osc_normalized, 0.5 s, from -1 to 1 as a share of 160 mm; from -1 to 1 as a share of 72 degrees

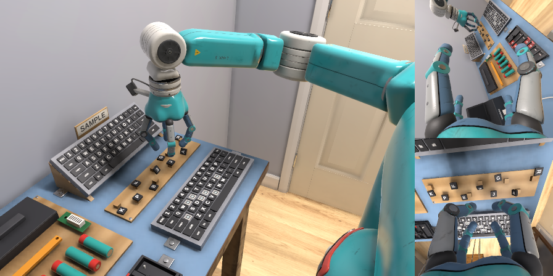R 508 -240 95, 0 1 -100, -76 -65 0, 41, tips 0 -26 124, 28 0 123, 0 28 123, -28 0 123. L 438 201 261, 27 -80 -53, -94 -12 -31, 126, tips 0 73 123, 73 0 123, 0 -73 123, -73 0 123. Base. Camera 190 218 501, 36 -73 -58, -89 -45 2

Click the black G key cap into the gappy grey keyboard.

[0.255, -0.185, -0.210, 0.001, 0.005, -0.362, 0.75, 0.000, 0.043, -0.011, -0.047, 0.000, -0.010, 0.000, -0.047, -0.010, 0.047, 0.000, -0.010, 0.000, 0.000, 0.000, 0.000, 0.000, 0.000, -1.00, 0.000, 0.000, 0.000, 0.000, 0.000, 0.000, 0.000, 0.000, 0.000, 0.000, 0.000, 0.000, 0.000, 0.000, 0.000]
